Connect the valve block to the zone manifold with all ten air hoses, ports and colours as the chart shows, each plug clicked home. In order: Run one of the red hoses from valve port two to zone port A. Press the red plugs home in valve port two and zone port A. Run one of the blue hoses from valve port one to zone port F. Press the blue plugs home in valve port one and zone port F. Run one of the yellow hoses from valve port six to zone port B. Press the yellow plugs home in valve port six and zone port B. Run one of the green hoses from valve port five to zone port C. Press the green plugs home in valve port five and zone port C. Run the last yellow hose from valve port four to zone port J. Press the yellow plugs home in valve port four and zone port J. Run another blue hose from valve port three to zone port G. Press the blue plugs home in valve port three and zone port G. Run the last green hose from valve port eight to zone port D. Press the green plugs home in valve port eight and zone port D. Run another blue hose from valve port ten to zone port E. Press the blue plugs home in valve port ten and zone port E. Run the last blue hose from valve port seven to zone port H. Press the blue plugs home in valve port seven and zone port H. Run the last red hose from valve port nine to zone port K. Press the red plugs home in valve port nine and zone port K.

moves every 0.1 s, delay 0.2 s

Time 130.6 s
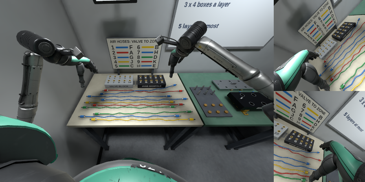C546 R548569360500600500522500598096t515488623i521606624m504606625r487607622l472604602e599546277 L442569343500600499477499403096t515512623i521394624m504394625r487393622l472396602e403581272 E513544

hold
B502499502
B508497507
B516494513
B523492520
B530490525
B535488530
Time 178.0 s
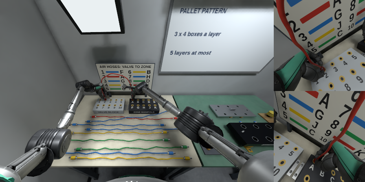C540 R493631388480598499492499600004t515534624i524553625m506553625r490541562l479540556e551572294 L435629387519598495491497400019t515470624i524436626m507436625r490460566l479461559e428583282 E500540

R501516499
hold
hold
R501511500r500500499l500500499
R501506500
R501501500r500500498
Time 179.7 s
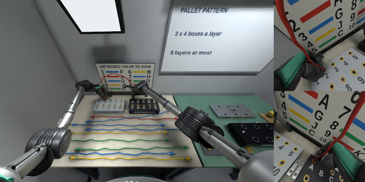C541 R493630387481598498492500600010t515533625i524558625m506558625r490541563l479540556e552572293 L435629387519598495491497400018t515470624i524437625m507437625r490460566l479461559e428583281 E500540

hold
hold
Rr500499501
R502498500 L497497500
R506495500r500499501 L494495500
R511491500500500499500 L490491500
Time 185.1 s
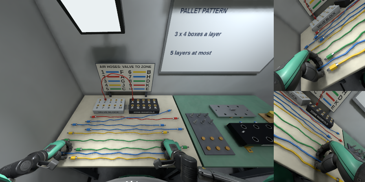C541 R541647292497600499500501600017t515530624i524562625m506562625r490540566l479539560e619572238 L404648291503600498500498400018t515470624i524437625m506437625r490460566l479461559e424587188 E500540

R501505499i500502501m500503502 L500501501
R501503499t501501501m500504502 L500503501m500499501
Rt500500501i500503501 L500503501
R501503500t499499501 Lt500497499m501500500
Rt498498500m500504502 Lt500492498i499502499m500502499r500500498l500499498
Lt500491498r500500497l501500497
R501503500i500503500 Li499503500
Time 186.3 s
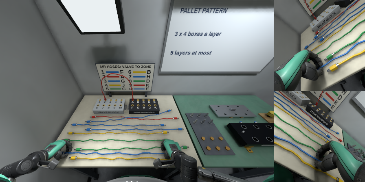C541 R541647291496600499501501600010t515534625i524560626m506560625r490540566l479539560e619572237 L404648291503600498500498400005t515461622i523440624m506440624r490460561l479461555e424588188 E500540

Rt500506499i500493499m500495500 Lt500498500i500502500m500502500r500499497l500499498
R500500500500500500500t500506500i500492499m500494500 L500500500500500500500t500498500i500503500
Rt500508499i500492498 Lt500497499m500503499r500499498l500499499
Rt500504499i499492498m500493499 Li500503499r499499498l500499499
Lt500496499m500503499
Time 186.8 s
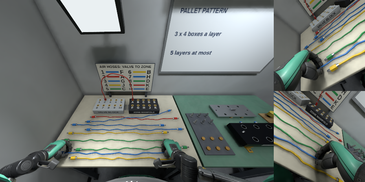C541 R541647291496600499501501600003t515537626i525554627m506555627r490540566l479539560e619572237 L404648291503600499500499400003t516460622i523442625m506441624r490459558l479460552e424588188 E500540

Rt500511496i498495498m499495497r500500499l500500499 Lr499499499l500499499
Rt500515496i498494498m499495497r500500497l500500498 Lr500498499l500499499
Rt501519494i497493497m499494496l501500497
R500499500t501518495r500500497 L500499501i499503499
R500496503r500500497l501501497 L500495503
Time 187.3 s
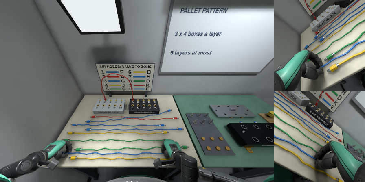C541 R541647291496600499501501600002t515536626i525552626m506553626r490540564l478539559e619572237 L404648291503600498500498400002t516460622i523442624m506442624r490457556l478459551e424588188 E500540

R499491507r500500497 L501490508
R499484514r500500497l500500498 L502484515
R500480522r500500497l500500498 L503480523
R503480534l500500498 L504479533
R504482542r500501498l500501498 L505481542
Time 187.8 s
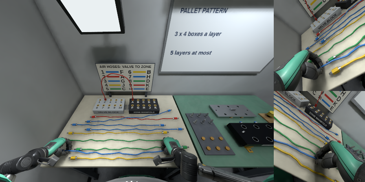C541 R540642295496600499501501600001t515537626i525553626m506554627r490540560l479540555e619571240 L405643295503600498500498400002t516460623i523442624m506442624r490457556l478458551e422590193 E500540

R506485549r500501498l500501498 L506483549501500500500
R507486552 L506484552m500503499
R507486554501500499500r499501499l500501499e492502525 L507485553
R506486553l500501499 L507484553
R507486553r499501499 L507484553501500501500e497506553
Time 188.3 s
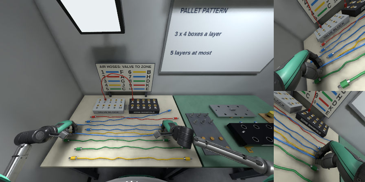C541 R543634319497600499500501600001t515537626i525553626m506554627r491541557l478541552e616572250 L408634319503600499500499400002t516460623i523442624m506442624r490457556l478458551e414597215 E500540

R507487553r500502499 L507485553502500501500
R507490553501500500500 L508489553
R506495551 L507494552
R506502548 L506501549502499500500
R505510543502500500500 L505509543
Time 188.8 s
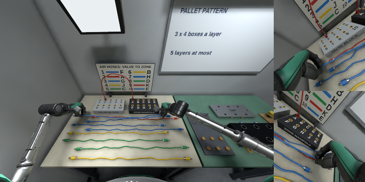C541 R547628349498600499500501600001t515537626i525553626m506554627r490543556l478542551e608574264 L412627349502600500499500400002t516460623i523442624m506443624r490457556l478458551e413597243 E500540

R504516531 L504516531
R502518518501500499500 L504518519
R501515507 L502515507
R500511501 L501511501
hold
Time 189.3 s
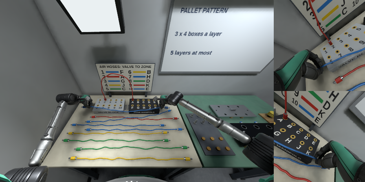C541 R548635364498600500500500600001t515537626i525553626m506554627r490543556l478542551e600577270 L414633364502600501500501400002t516460623i523442624m506442624r490457556l478458551e417595256 E500540

R500502499
hold
hold
R500500500
hold
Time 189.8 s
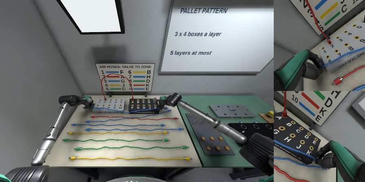C541 R548636364498600501500499600001t515537626i525553626m506554627r490543556l478542551e600577271 L414635364502600501500501400002t516460623i523442624m506442624r490457556l478458551e417595256 E500540

hold
R500500500
Ri498492497
Rt501509497i499497499m500498498r500499502l500499501 Lt500501500i500499500m500499500r500501502l500501501
Rt500497498i499508500m500508499r500499504l500499503 Lt500509501i501493501m500493500r500501503l501501503
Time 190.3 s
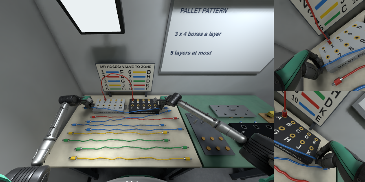C541 R548636364498600501500499600001t515537626i525553626m506554627r490543556l478542551e600577271 L414635364502600501500501400002t516460623i523442624m506442624r490457556l478458551e417595256 E500540

Rt500488499i500514500m500514499r500497507l501497506 Lt499515502i501489501m500489501r500503508l501502507
Rt500486499i500515500m500514499r500498508l501498507 Lt500514502m500490501r500501505l501501505
Ri500515499 Lt500509501i500494500l500501503
Rt500495500i499511499m500503500r500500502 Lr500500502l500500502
Rt500499500i499506499r500500501l500500501
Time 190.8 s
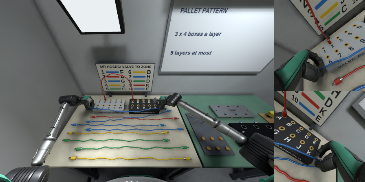C541 R548636364498600501500499600025t515527625i524565626m506568625r490540564l479539558e600577271 L414635364502600501500501400026t515474625i524432625m506432625r490459562l479460557e417596256 E500540

Ri500499500r500500501 Lr500500502
Ri500496500 Lr500500502l500500502
hold
hold
hold
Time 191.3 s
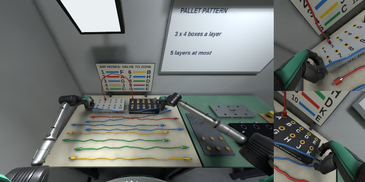C541 R548636364498600501500499600031t515524625i524570625m506569625r490540566l478539559e600577271 L414635364502600501500501400030t515476625i524431625m506431626r490459565l478461559e417595255 E500540

R500498500 L500498500
R501496499 L500496500500500501500
R501495499500500496500 L499495500500501504500
R502496500500500492500 L499496500500501508500
R502498500500499487500 L498499500500501513500
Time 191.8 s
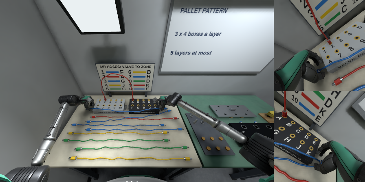C541 R549635364500600501500499600030t515524625i524569625m506569625r490540566l478539559e600577271 L414634364500600501500501400030t515476625i524431625m506431626r490459566l478461560e417595256 E500540

R503500500501499484500 L498502500500501516500
R503502500501499482500 L497503501500501517500
R504503501500499482500 L497503501500501518500
R503502501500498482500 L497503500501502518500
R503502500500498481500 L497503500501502518500
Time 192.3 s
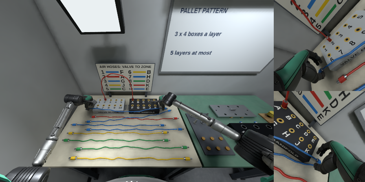C541 R551635364524597502498498600030t515524625i524569625m506569625r490540566l478539559e595578275 L411635364476597502498501400030t515476625i524431625m506431626r490459566l478461560e417596255 E500540

R503503500500499481500 L497503500500501518500
R504503500500499482500 L497503500500501518500
R504503500500499482500 L497504500500501517500
R504503501501499483500 L497504500500502517500
R503503501501499486500 L498503501500501514500
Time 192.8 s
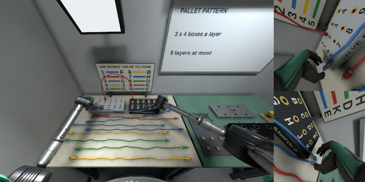C541 R554636364554584503495500600030t515524625i524569625m506569625r490540566l478539559e588578279 L408636364446584504495501400030t515476625i524431625m506431626r490459566l478461560e419596255 E500540

R503502500500499489500 L498502500500501510500
L499501500500501506500
R500500499500500498500
hold
hold
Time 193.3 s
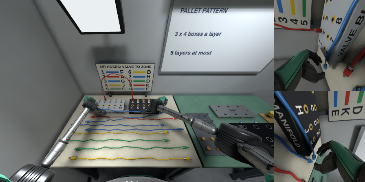C541 R556637365569572504494500600030t515524625i524569625m506569625r490540566l478539559e584579281 L407637365431572505493500400030t515476625i524431625m506431626r490459566l478461560e420596255 E500540

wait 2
R500504502501498499500 L500504500500500499500
R500508503502496498500e500499501 L500509501500501497500
R500511503503496498500 L501511501500502497500
R500510503503496499500 L500510500500502497500
R499507501 L500507500
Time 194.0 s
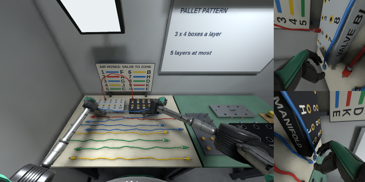C541 R556639365570570508491498600030t515524625i524569625m506569625r490540566l478539559e584579281 L407639365433574505492500400030t515476625i524431625m506431626r490459566l478461560e420597255 E500540

hold
hold
hold
R500500500500500499500t500506500i500496501m500495500 Lt500494500i500504500m500505500
hold
Ri500496500m500495500 Li500504500m500506500
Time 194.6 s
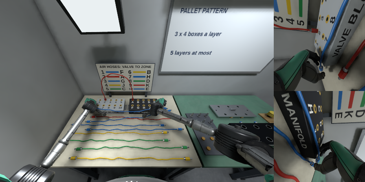C541 R556642366571570511488496599029t515525625i524569625m506569625r490540566l478539559e584580281 L407641365435576506490500400028t515475625i524431625m506432626r490459566l478461560e420597255 E500540

Rt500505500i500493500m500495500 Lt500495500i500504500m500506500
Rt500505500i500493500m500495500 Lt500496500i500504500m500506500
Rt500505500i500494500m500495500 Lt500495500i500504500m500506500
Rt500505500i500493500m500494500 Lt500495500i500505500m500506500
Rt500500499i500493500m500499500 Lt500500499i500505500m500501499
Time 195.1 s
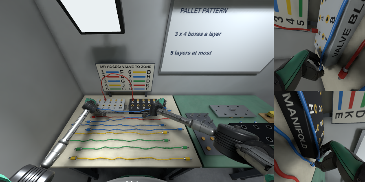C541 R556642366571569511488496599012t515533625i524560626m506561626r490540566l478539559e583580281 L407641365435576506490500400013t515467625i524438625m506441626r490459566l478461560e420597255 E500540

Rt500500499i500493499m500500499 Li500505500
Rt500506498i500498498m500497498 Lt500495499i500501500m500503499
Rt501513497i499498498m500494498r500500498l501501499 Lt500489498i499501499m500506499r500500499l501500499
Rt501511498i499499499m500495499r500500497l501500497 Lt501488498i499501499r500500497l501500497
Rt501510498i499497499 Li499503498m500506497
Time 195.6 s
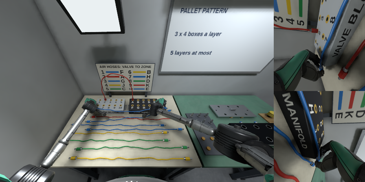C541 R556642366571569511488496599009t515534624i524556625m507559625r490540566l479539559e583580281 L407641365435576506490500400010t515467625i524441626m506442626r490459566l478461560e420597255 E500540

Ri499495499m499494498r500500497l500500497 Lr500500497
Rr500500497l500500497 Li499505499r500500497l500500498
Lt500491497l500500498
Rr500500497l501501498
Lr500500497l501499498
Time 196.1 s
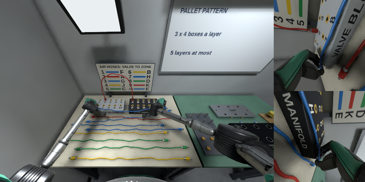C541 R556642366571569511488496599008t516534625i524556626m506559626r490540561l479539555e583580281 L407642365435576506490500400009t516466625i523440626m506443626r490459561l479461556e420597255 E500540

R500497500500500502500 L501497500500500499500
R500492500499500504500i499496498r500501498l500501499 L502492500500500496500t500490497l500499498
R498484500499500508500 L502484500499500492500r500499498l500500498
R495476500499500513500 L503476500499500488500m499506497l500499498
R490472500498500516500 L505472500499500486500t500489497m499507497
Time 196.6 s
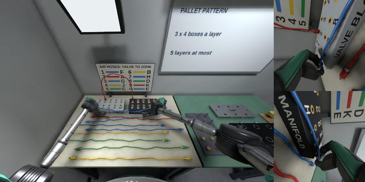C541 R555639366567574511488497599008t516534625i524556626m506559626r490541558l479541553e586579280 L408639365439579506490500400009t516466625i523441626m506443626r490459558l479459553e419596255 E500540

R484473499497501517500t500509497m500494497r499501499l500501499 L505473499498500484500r499499499l500499499
R476477499497501518500t500510497 L504477499498500483500t500488497i499505498
R470481499498500519500e500497503 L504480499498500482500t500488496r499499499
R466483499498500519500r500501499 L505483499498500483500r500499499
R465483499498500518500l500500499 L505483499499500483500
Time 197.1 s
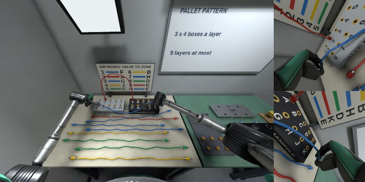C541 R544627366541591507490497599008t516534625i524556625m506558626r490542557l478542552e590576280 L411627365464593504490500400008t515466625i523441626m506443625r490458556l478458551e416594256 E500540

R464485498497500518500t500511497i499495499m500493497r500501499 L505484499499500483500
R464486498497500519500 L505485499498500482500
R463489499498500519500 L505489501498500482500
R462494502498501518500t500512496 L506494502498499483500
R460500504498501518500e484505504 L507500503498499483500
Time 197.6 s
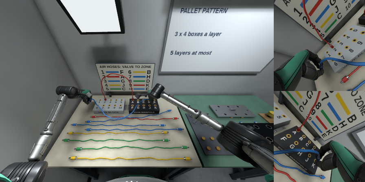C541 R524620365509600503490498600008t515534625i524555626m507558626r490543556l478542551e586578281 L415619364494600501490501401008t515465624i523441625m506443625r490457556l478458551e415593259 E500540

R459504505498500519500 L508504505498500483500
R460506506498500519500 L508506507499500483500
R461507506498500518500 L508507509499500484500
R467507506498500515500 L507507514499500486500
R475506505499500513500 L505506521499500488500
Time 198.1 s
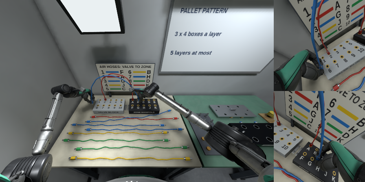C541 R502621367477597498491500600007t515534625i524555626m507558626r490543556l478542551e576581283 L420621367524597498490500400008t515465624i523440625m506443626r490457556l478458551e418592263 E500540

R486505505499501510500 L503505529499499491500
R494505504499501506500 L501504536500499495500
R499507504500500504500 L501506535500500497500
R500511505 L501510528500500498500
R500512504 L501512518
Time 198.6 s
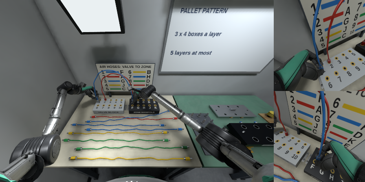C541 R494624370462592496492501600007t515535625i524555626m507558626r490543556l478542551e571583283 L423624382539592496490500400008t515465624i523440625m506443626r490457556l478458551e421582279 E500540

R499510503500500501500 L501511509t501490497i499506498m500508496
R499507501 L500507503
hold
hold
hold
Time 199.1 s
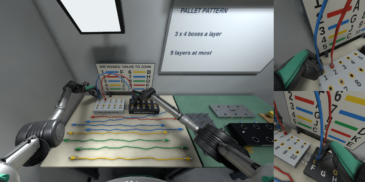C541 R494629371460592496492500600007t515535625i524555626m507558626r490543556l478542551e570584282 L423628387539592496491500400008t515465624i523441625m506443625r490457556l478458551e422576285 E500540

hold
R498503500499500501500 L500501498502500500500
R497505499498500503500m499492496 L500502496504500500500
R497505499 L500503496504500500500
R499505499 L500504498
R500505500 L501504499
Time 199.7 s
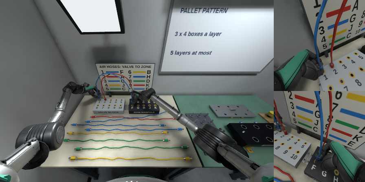C541 R493630371458591495492502600007t515535625i524555626m506558625r490543556l478542551e569584282 L423629387539592500491503400008t515465624i523441625m506443625r490457556l478458551e422580282 E500540

R500505500 L501505500
R500504500 L500504500
R500504500 L500504500
hold
L500502499
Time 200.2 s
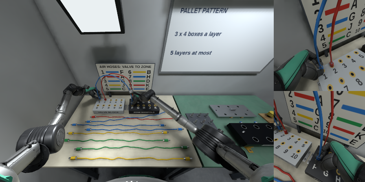C541 R493633371458591495492502600007t516535625i524555626m506558625r490543556l478542551e568584282 L423631387539592501491505401008t515465624i523441625m506443625r490457556l478458551e423580283 E500540

hold
hold
hold
hold
hold
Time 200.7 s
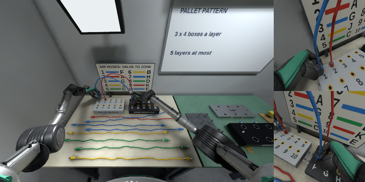C541 R493633371458591495492502600007t516535625i524555626m506558625r490543556l478542551e568584282 L423631387539592501491505401008t515465624i523441625m506443625r490457556l478458551e423579283 E500540

R500503499t499513496i498494498m500491496 L501503499499500501500t501488497i499506498m500509496
R500505499t500516495i498493497m500490495 L502505499499500503500t501485496i499508498m500510495
R501507499500500500500 L501507499i499508497
R500509499 L501509499t501485495m499511495
R500508500500500500500
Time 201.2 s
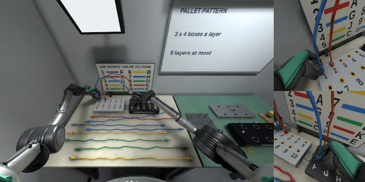C541 R493633371458590495492501600007t516535625i524555625m506558625r490543556l478542551e568585282 L423632387537593501491505401008t515465625i524441625m506443625r490457556l478458551e423580283 E500540

hold
hold
hold
hold
hold
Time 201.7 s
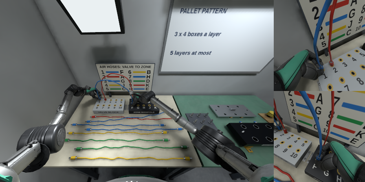C540 R493634372457590496492501600007t516535625i524555625m507558625r490543556l478542551e567585282 L423633387537593501491505401008t515465625i524442625m506443625r490457556l478458551e423580283 E500540

R500500501500500500500 L500501501500500500500
hold
hold
L500501500
hold
R500500500 L500500500
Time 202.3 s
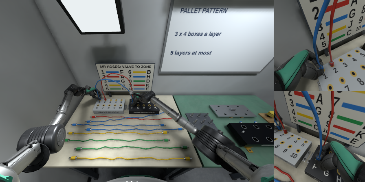C541 R493634371457590496492501600007t515535625i524555625m507558625r490543556l478542551e568585282 L423632387537593501491505401007t515465625i524442625m505444625r490457556l478458551e423580283 E500540

hold
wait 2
Rt499513496i499495499m499492497 Lt501488496i499505498m500509495
Rt500505499i500498500m500497499 Lt501495499i499502500m500503499
Rt500499500i500501500m500501500 Lt500501500i500499500m500499500
Rt500499500 Lt500501500i500499500
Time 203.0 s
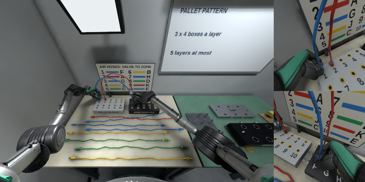C541 R493634371457590496492501600007t515534625i524555626m506558625r490543556l478542551e568585282 L423632387537593501491505401008t515466625i524441625m506444626r490457556l478458551e423580283 E500540

Rt500498500i500502500m500502500 Lt500502500i500498500m500498500
Rt500498500i500502500m500502500 Lt500502500i500498500m500497500
Rt500496500i500506500m500505500r500500501l500500501 Lt500504500i500496500m500495500
Ri500507500m500504500r500499502l500498504 Li500497500
Rt500499499m500502500r500498506l500499503 Lt500502500i500499500m500496500r500500503l500501501
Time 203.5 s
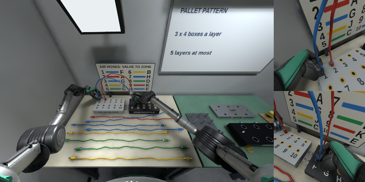C541 R493634371457590496492501600014t515531625i524558626m506562625r490543556l478542551e568585281 L423633387537593501491505401015t515469625i524438625m506440626r490457556l478458551e423580282 E500540

Rr500499504l501498505 Lr500501504l501502505
Rl501500503 Lt500499500m501498500r500502507l500501504
R500498500500500496500r500500502l500500503 L501499500499500503500r500501504l500501503
R499497500500500492500r500500502l500500502 L502499499498500506500i500499500r500499503l500500502
R498493500501500489500 L502496499498500508500r500500502
